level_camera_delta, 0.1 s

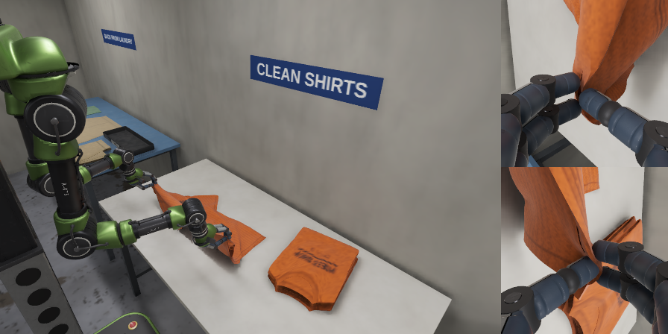R -106 830 882, 55 66 52, 48 -75 45, 0, tips 0 2 142, 12 14 145, -12 15 145. L -526 862 1338, 53 70 49, -51 72 -48, 0, tips 0 5 144, 12 -12 147, -12 -9 147. Base. Camera 1017, 0 50 87, 100 1 0

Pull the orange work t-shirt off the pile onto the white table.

R477532479496501504500t500518488i500483493m500485494 L479527480497499504500t500476485i500523489m500522489 B500500500
